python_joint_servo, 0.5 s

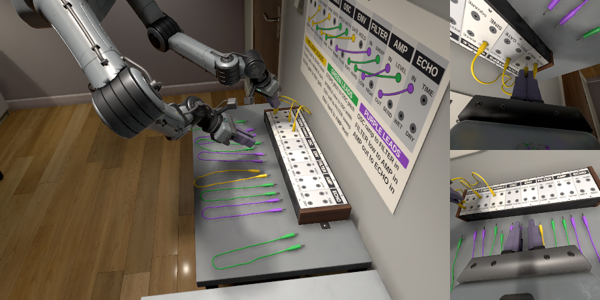R joints 45 49 -113 109 41 -51 -112, 448 -194 126, 78 8 -62, 8 -100 -2, 16. L joints 27 -12 -47 57 54 -68 30, 572 20 116, 43 24 -87, -56 82 -5, 5. Torso joints 669. Base. Camera 340 -974 729, 3 78 -63, 100 -8 -5
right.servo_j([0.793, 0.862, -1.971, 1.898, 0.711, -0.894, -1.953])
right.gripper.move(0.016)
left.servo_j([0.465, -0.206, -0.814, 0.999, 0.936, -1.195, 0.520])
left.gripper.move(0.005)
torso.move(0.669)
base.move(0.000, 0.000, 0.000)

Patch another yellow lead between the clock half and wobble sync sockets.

right.servo_j([0.790, 0.853, -1.983, 1.876, 0.716, -0.877, -1.977])
left.servo_j([0.465, -0.186, -0.837, 0.986, 0.858, -1.194, 0.617])
left.gripper.move(0.000)
